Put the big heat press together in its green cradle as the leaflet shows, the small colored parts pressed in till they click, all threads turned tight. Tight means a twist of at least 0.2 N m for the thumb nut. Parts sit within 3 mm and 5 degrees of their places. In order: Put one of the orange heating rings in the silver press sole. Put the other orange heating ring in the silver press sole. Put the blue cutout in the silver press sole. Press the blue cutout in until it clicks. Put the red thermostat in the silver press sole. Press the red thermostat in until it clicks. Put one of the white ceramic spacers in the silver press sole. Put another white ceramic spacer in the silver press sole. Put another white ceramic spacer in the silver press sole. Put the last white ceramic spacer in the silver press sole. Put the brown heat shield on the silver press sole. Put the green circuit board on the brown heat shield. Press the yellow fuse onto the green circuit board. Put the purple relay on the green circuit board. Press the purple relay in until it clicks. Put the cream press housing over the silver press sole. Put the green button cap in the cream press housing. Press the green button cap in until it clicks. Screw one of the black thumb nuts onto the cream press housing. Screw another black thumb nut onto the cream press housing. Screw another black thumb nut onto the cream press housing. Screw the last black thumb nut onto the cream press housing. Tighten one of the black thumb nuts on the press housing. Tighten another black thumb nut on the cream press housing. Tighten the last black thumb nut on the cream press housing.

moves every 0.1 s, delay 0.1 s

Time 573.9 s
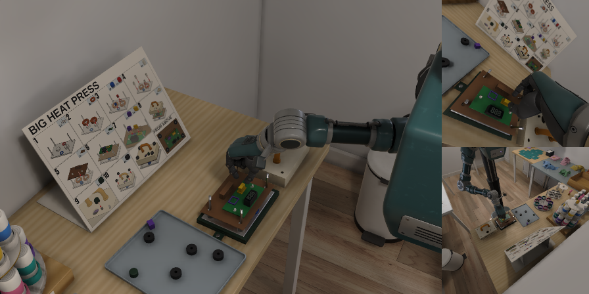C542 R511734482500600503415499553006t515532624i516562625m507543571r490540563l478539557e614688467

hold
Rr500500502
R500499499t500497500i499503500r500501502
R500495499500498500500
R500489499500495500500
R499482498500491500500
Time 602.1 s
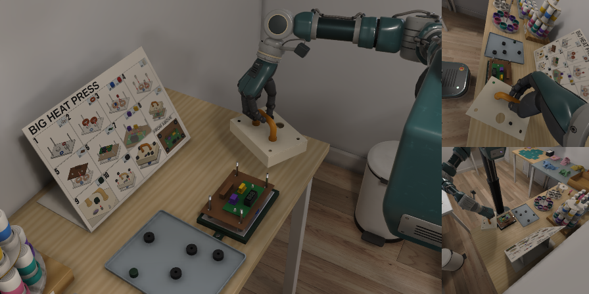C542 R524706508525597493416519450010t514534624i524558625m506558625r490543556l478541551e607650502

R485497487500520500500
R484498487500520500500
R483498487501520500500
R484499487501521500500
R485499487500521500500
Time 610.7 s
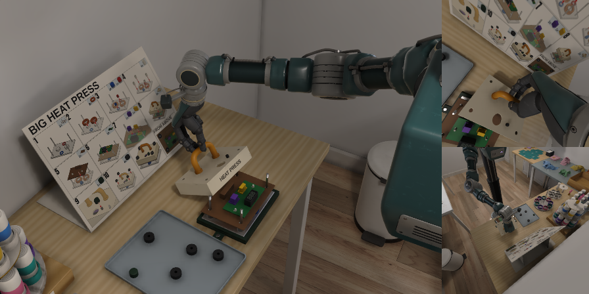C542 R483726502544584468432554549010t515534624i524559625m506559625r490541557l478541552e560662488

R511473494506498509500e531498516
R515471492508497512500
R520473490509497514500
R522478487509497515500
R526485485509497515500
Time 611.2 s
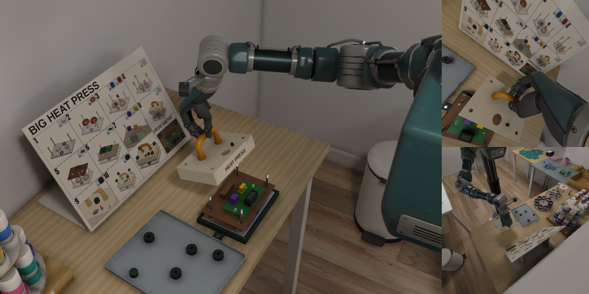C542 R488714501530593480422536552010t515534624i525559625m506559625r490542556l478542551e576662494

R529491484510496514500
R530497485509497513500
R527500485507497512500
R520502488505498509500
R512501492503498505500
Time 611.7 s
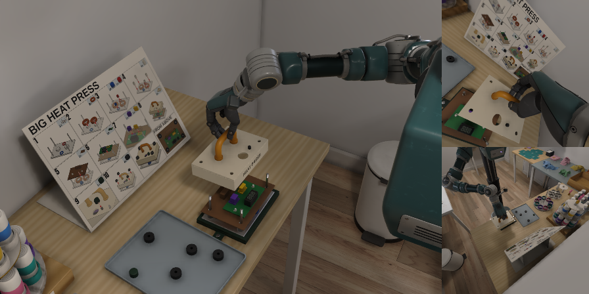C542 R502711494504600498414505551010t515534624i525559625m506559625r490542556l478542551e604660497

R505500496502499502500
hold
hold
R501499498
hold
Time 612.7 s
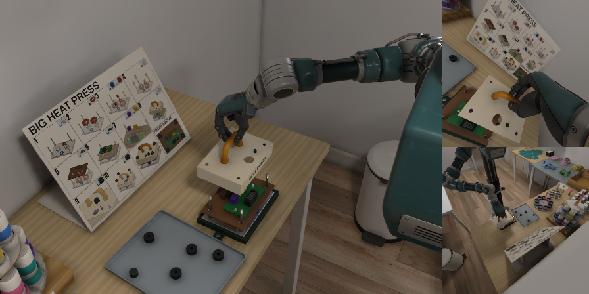C542 R504711491502600500413502550010t515534624i525559625m506559625r490542556l478542551e606660497

R503502469499500497500
R503508469499500497500
R502514476
R501520486
R501522495500500499500e500505496
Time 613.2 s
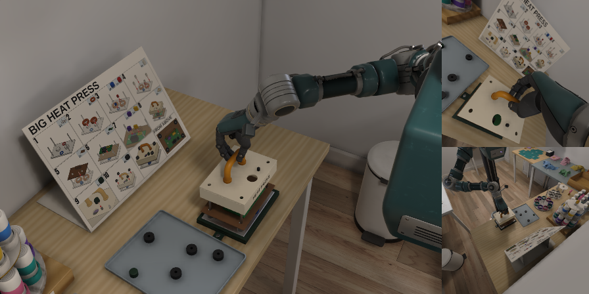C542 R505717479505600498413505550010t515534624i525559625m506559625r490542556l478542551e604666493

R501518499
R500512499
R500508498
R501507499
R501504499
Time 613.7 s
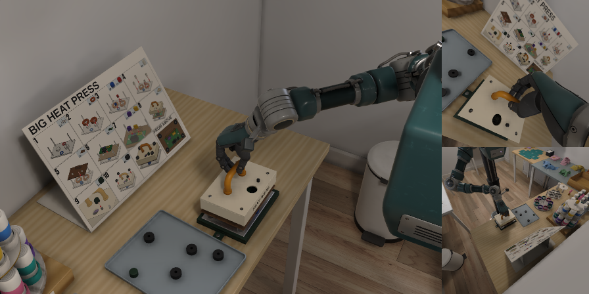C542 R506724479506600498413506550010t515534624i525559625m506559625r490542556l478542551e603668492

hold
hold
hold
R500500499
R500503499
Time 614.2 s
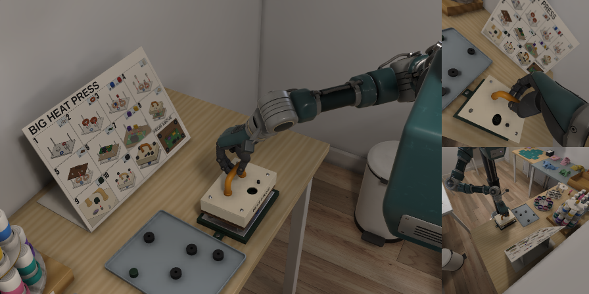C542 R506724479506600498413506550010t515534624i525559625m506559625r490542556l478542551e604668492

R501504499
R501504498
R500502499i496484494m499486494r499501499
hold
hold
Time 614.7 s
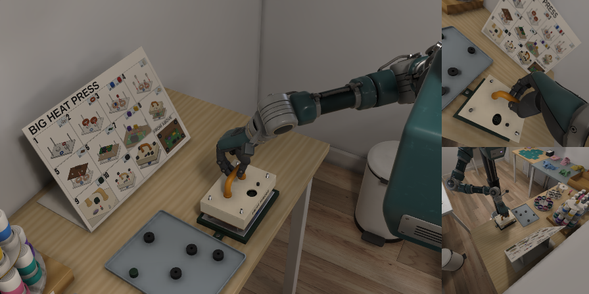C542 R506726479506600498413506550010t515534624i523559625m505559625r490543556l478542551e604669491

hold
Rt502516495i499492497m500493497
Rt501500500i501500500m501500500
Rt500499500i500501500m500501500
R501499498t500499500i500502500m500502500
R501494498t500499500i500502500m499502500
R501490498t500498500i500503500m500503500
R500487499t500496500i500505500m500505500r500499504l501498502
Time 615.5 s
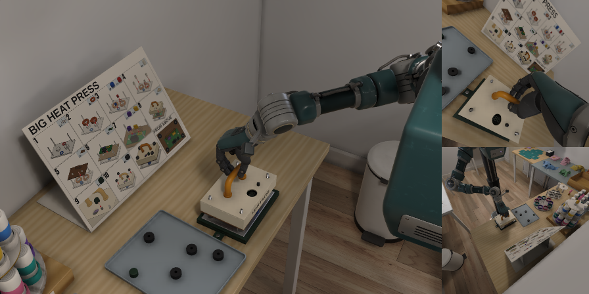C542 R506726479506600498413506550015t515531625i523561625m505561625r490543556l478542551e604668492

R501488499m501505500l501497503
R500491499m501503500r500498507l501498505
hold
Ri501500500r500500503l500500503
R501500498r500500502
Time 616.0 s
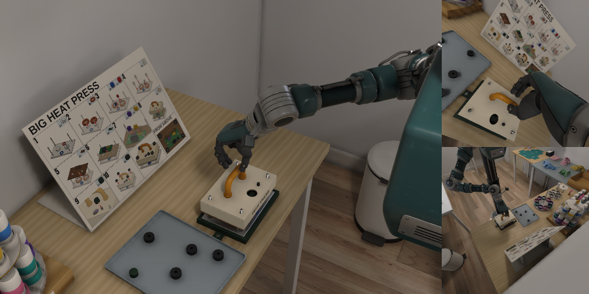C542 R506721479506600498413506550024t515527625i523566625m506566625r490541563l479539557e603667493

Rr500500502l500500502
Rt500496501i499506502m500497498
Rt500484502i497519503m499484486
Rt500471500i497531500m499477467l501500501
Rt501467497i494531496m500484461r500500501
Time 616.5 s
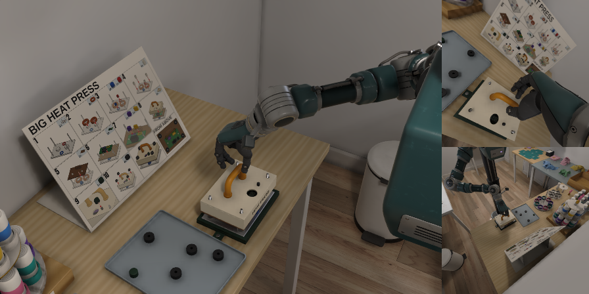C542 R506721479506600498413506550040t515512626i522585628m505549609r490541565l478539559e603667493

Rt501476497i494520496m501495470
Rm501499485l500500501
Rm501498493
Rm500500495
hold
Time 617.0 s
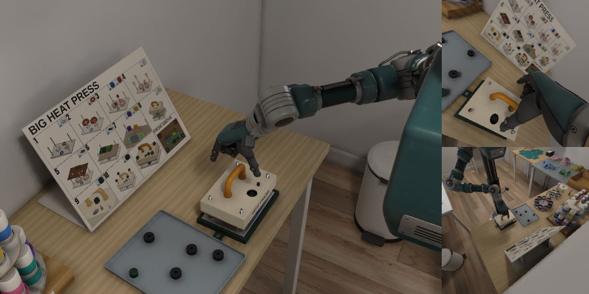C542 R506721479506600498413506550071t516488623i516605624m506543577r490541566l479539560e603667493

Rt499505501i499495501m500501498
R498496497t499511501i499489501
R496492495t500515501i500485501
R486492486500498501500t500513500i500487500
R475496475501496502500t500511500i500487500
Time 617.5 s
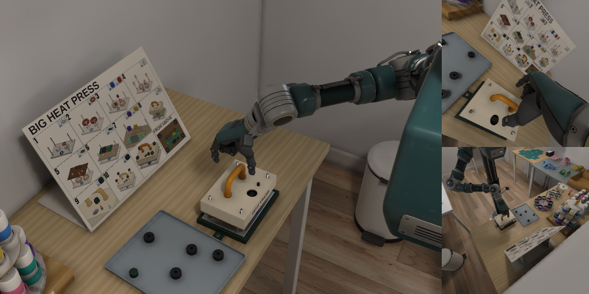C542 R505719478506600498413506550051t515501625i515591625m506544575r490541566l478539560e603667493

R465503466501495502500t500512500i500487500
R460509463501496501500t500513500i500487500e459521482
R459514462500496501500t500511500i500490500
R459516462500496501500t500509500i500495500
R460516462500496501500t500499500
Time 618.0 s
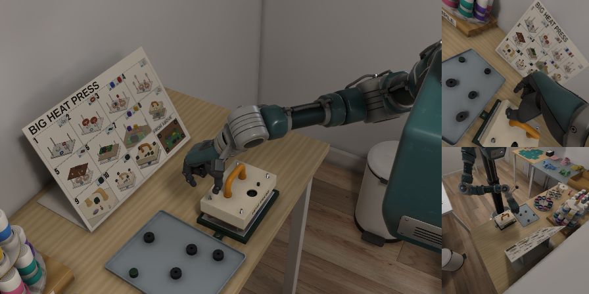C542 R484724459504600499409504542023t515520625i515572625m506544574r490541566l478539560e581679482

R460516461501496502500t501507498i501489498m500500498r500500499l500501499
R460516462501496502500t500502500i500498500m500500499r500499500l501500500
R460517462501496502500t500509499i500493499r500500499l501500499e462505471
R460517463500496502500t499499501i499505501m500500501r500499500l501500500
R461519463500496502500
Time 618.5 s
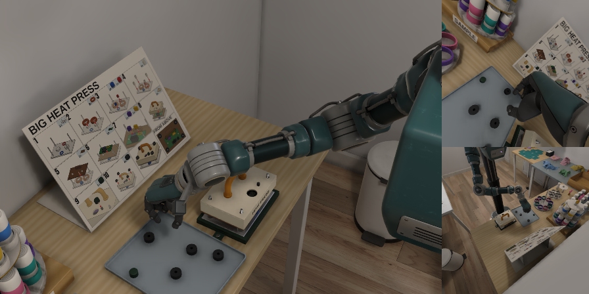C542 R463733440502600500407502536014t515526624i515567625m506543573r490540565l479539559e561683467

R464521466500496501500i500504501r500500501l500500501
R468523470501495501500i500501500
R478521479
R489517488500498502500
R497511496
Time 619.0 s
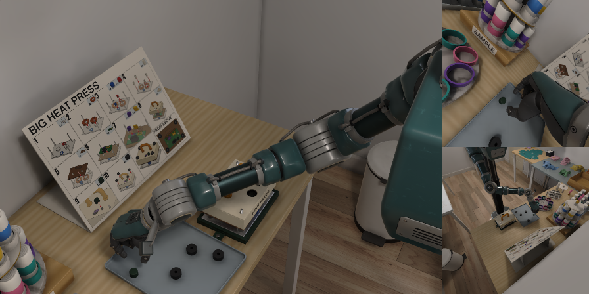C542 R449743428501600501405501530019t515523625i515570625m506544574r490540566l479539560e549683454

hold
hold
hold
hold
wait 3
Re502505491
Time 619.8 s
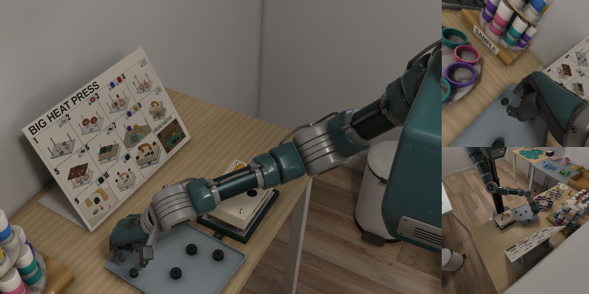C542 R449745428500600500404500529019t515523625i515571625m506544574r490540566l479539560e549683452

R500499498e506510482
Re507513477
Re507512476
Re506511475
Re505508476
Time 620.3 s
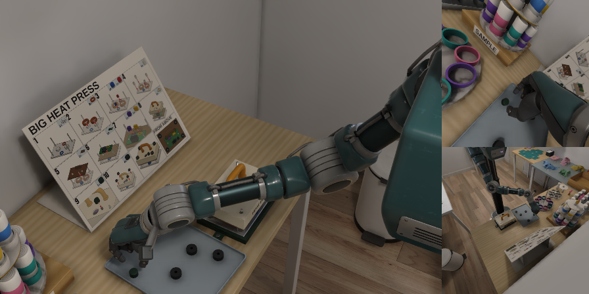C542 R449745427500600500404500529019t515523625i515571625m506544574r490540566l479539560e552689442

hold
hold
hold
R501504499
R501508499e497498503
R501515498e495497506
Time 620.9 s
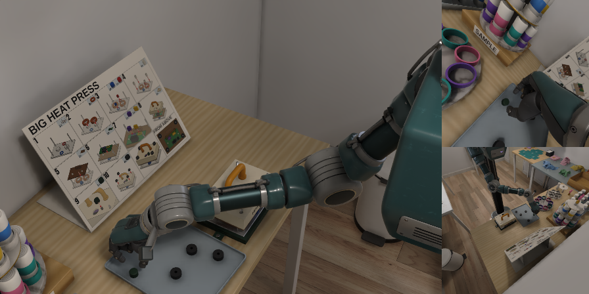C542 R449746427500600500404500529019t515523625i515571625m506544574r490540566l479539560e553690438

R500519499e494495508
R501518498e494496506
R501512499e495496505
R500506499
hold
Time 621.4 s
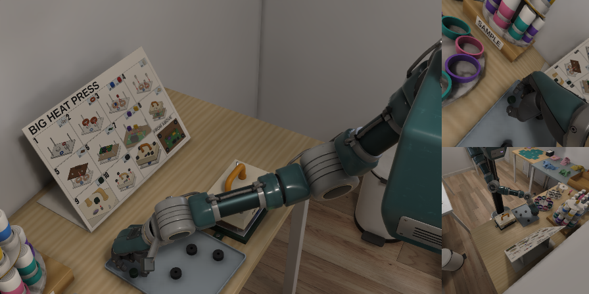C542 R449754427500600500404500529019t515523625i515571625m506544574r490540566l479539560e551688441

hold
R501499499
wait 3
Rt501507500i500495500
Rt500513500i500489500
Rt500511500i500489500
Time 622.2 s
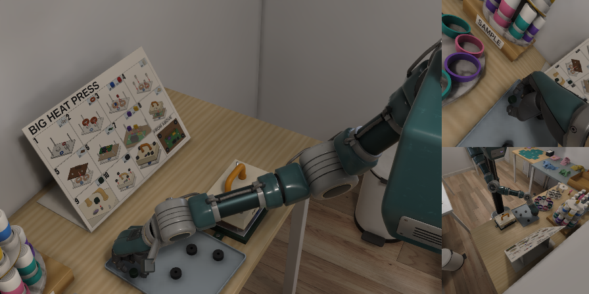C542 R449754427500600500404500529011t515529625i515566626m506544574r490540566l479539560e551688441

Rt500505499i500496499r500500499l500500499
Rt501508497i501492497m500500497r500500497l500500498
Rt502513495i502488495l501500497
Ri502488496m500500497r500500497
Rm500500497r500500497l501501497
Rm500500497r500500497
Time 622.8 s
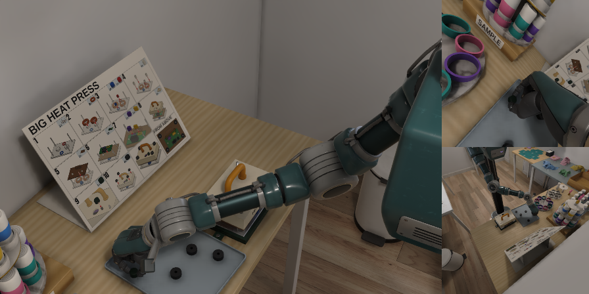C542 R449754427500600500404500529005t515533624i515562625m506544571r490540563l479539557e551688441

R501498499t501512497m500500497r500500497l500500498
R501493499500502500500m500500497r500500497l500500498
R502487499500504500500
R505475498500509500500m500500497r500501497l500501498
R510466497500513500500
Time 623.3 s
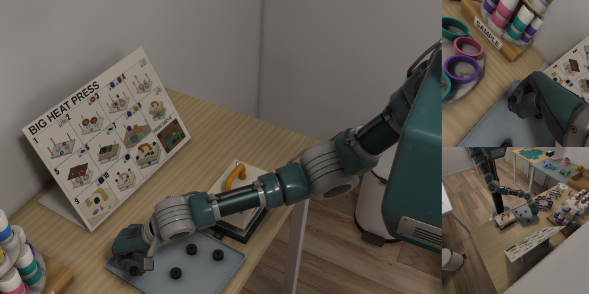C542 R449750427500600500406500533006t515532624i515562625m507544567r490540559l479540553e552689441

R519462495500516500500m500500497l500501498
R530465493500518500500
R541472491501518500500m500501498r500501499l500501499e524513493
R548480490501518500500e529514492
R552488492500518499500e532514491
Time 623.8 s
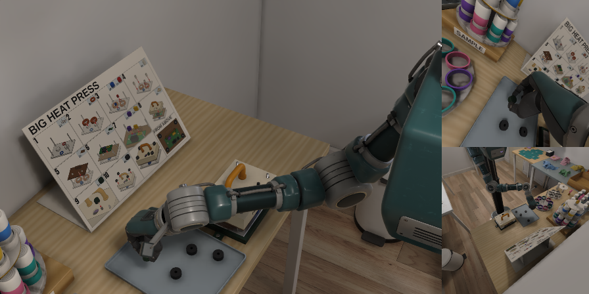C542 R463734424499600500419499559006t515532624i515562625m507545563r490541556l478541551e563695438

R552492495500518499500r499502499e533514489
R550495502500518499500e533511492
R548495510500519500500e532509495
R545494521500519500500e531506500
R543494529500519499500e530505504
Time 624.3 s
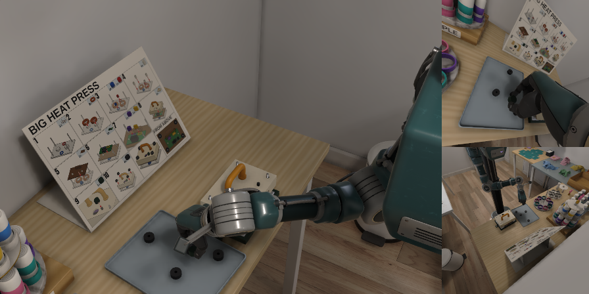C542 R488729426499600500442499582006t515532624i515562625m507545562r490543556l478542551e580700435

R538493537500518499500e527502508
R534493542500517499500e524501512
R530493546501516499500e521499515
R527494547501515499500
R524493548500513500500
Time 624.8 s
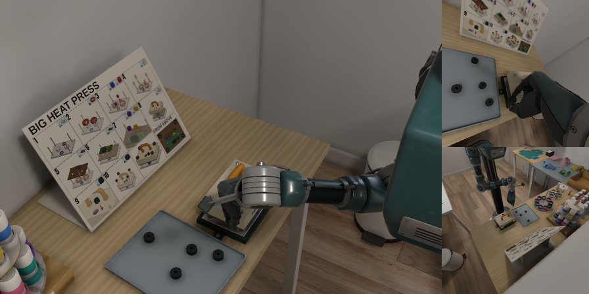C542 R506726447500600500469500595006t515532624i515562625m507545562r490543556l478542551e592700441

R524494549500512500500
R524495550501513500500e515496518
R523498548501514500500e512496516
R519502540500515500500e508497510
R514506530500514500500
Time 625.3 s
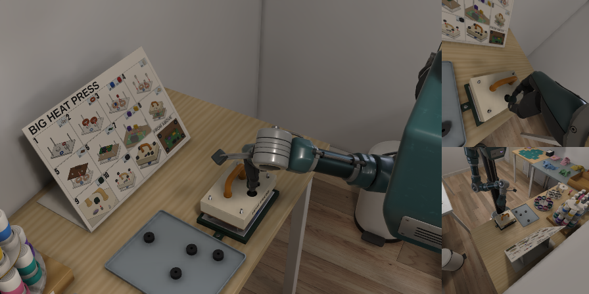C542 R517724470500600500490500599006t515532624i515562625m507545562r490543556l478542551e599699447

R509508518500509500500
R505509508501504500500
R502506502
hold
hold
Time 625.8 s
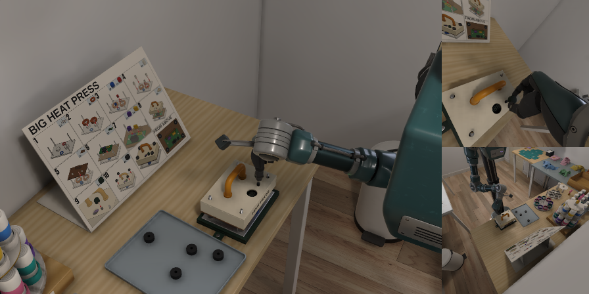C542 R521728479500600500503500600006t515532624i515562625m507545562r490543556l478542551e600699448

hold
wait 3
R500504499
R500509499
R501512499
R501512499
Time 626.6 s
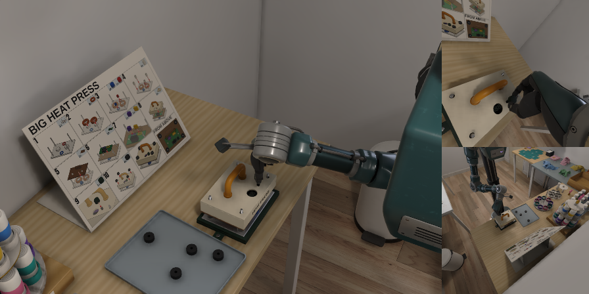C542 R521730480500600501503499600006t515532624i515562625m507545562r490543556l478542551e601699448

R501510499
R500507499
R500506499
R500505499
hold
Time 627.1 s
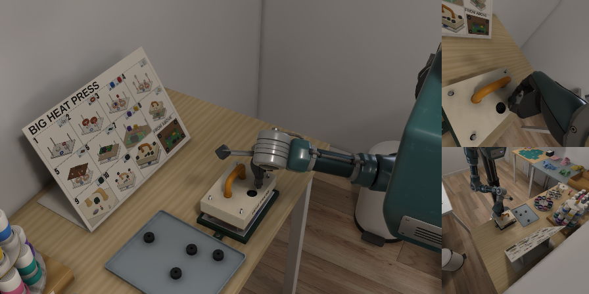C542 R521735480500600500503500600006t515532624i515562625m507545562r490543556l478542551e602699447

hold
hold
Rt500506498i501494498
Rt499500500i500499500
R500498498t500499500i500501500
Rt500499500i500502500
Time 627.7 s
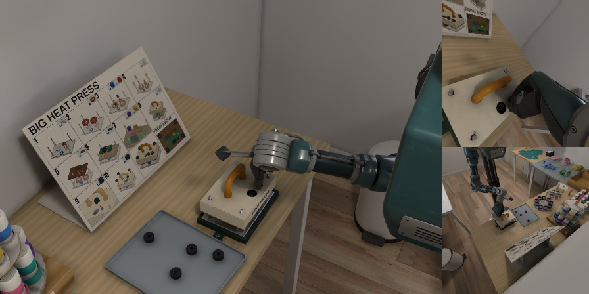C542 R521735480500600501503499600008t515531624i515563625m507545562r490543556l478542551e602699446

R500495499t501498500i500502500
R501491500t500497500i500502500
R501488506t500494500i500505500m500499504r500498504l501498502
R501488511i500503500m500499506l501497503
R500494513i500502500m500500506r500498507l501498505
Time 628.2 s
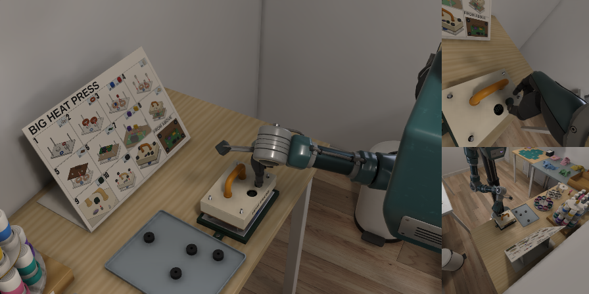C542 R521731482500600501503499600016t515526624i515568625m507544566r490541559l479540553e601698448

R501501509m500500506r500500504
R501506505i500501500m499500505r500500504e501498505
R501507501m499499504l500500502e501499503
R500507499m500500502r500500502e500500501
R500508498m500500502r500500502l500500502e501500499
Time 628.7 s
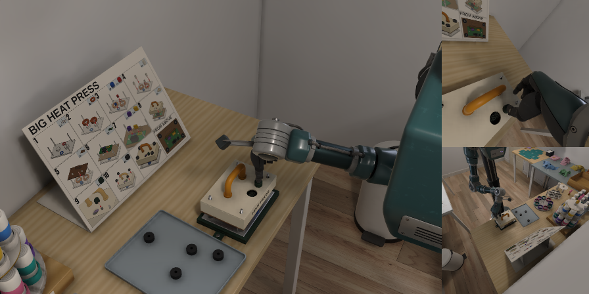C542 R521732485500600501503499600017t515524624i515570625m506543573r490541564l478539558e601698450

R501511498
R501513499r500499501l501500502
R501516499r500499501
R501517499t502499501
R502517499
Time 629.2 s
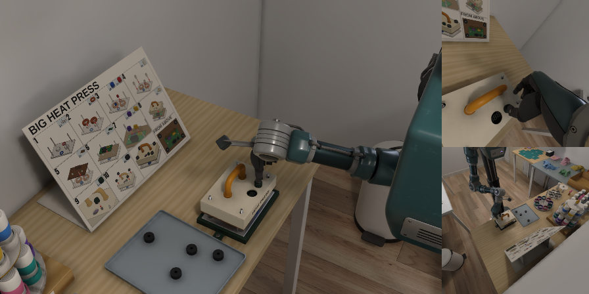C542 R521733485498600500503500600017t513525623i515570625m506543574r490540566l479539560e601698450

hold
hold
R501514499t502500501i499499500
R502510499t502502501i500496500
R501502499t501502501
R501495499502501498500t501503501i500496500
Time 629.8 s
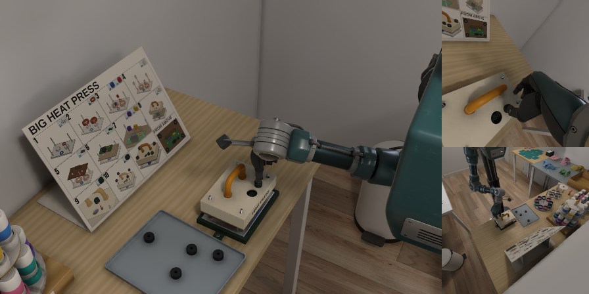C542 R521733485498600499503501600016t514525624i515569625m506543574r490540566l479539560e601698450

R501492499t500504500i500496500
R500490498t500505500i500496500
R500493497t500505500i500496500
Rt500504500i500496500
Rt500505500i500496500
